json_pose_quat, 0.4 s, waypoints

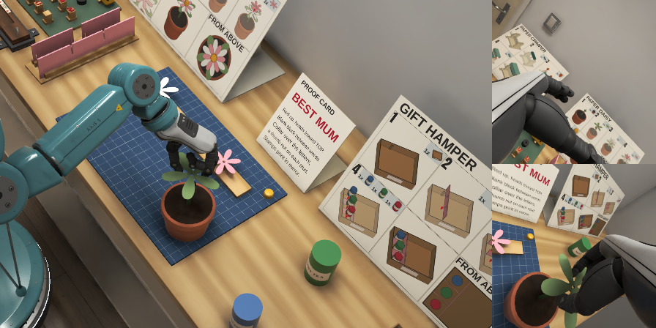R 245 -542 178, -9 -8 -99, 46 -89 3, 19, tips 15 23 124, 16 70 126, 6 43 73. L 390 87 330, 46 -88 -7, -88 -47 3, 96, tips 15 12 123, 21 -106 124, 4 -106 125. Base. Camera -406 -970 1236, 55 27 -79, 58 -80 12
{"right": {"position": [0.245, -0.542, 0.178], "rotation": [0.030, 0.970, 0.234, -0.052], "gripper": 0.019, "thumb": [0.015, 0.023, 0.124], "index": [0.016, 0.070, 0.126], "middle": [0.006, 0.043, 0.073]}, "left": {"position": [0.390, 0.087, 0.330], "rotation": [0.362, 0.630, -0.368, 0.580], "gripper": 0.096, "thumb": [0.015, 0.012, 0.123], "index": [0.021, -0.106, 0.124], "middle": [0.004, -0.106, 0.125]}, "base": [0.000, 0.000, 0.000]}

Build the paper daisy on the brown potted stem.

{"right": {"position": [0.246, -0.543, 0.175], "rotation": [0.032, 0.971, 0.230, -0.054], "gripper": 0.018, "thumb": [0.015, 0.024, 0.124], "index": [0.016, 0.069, 0.125]}}
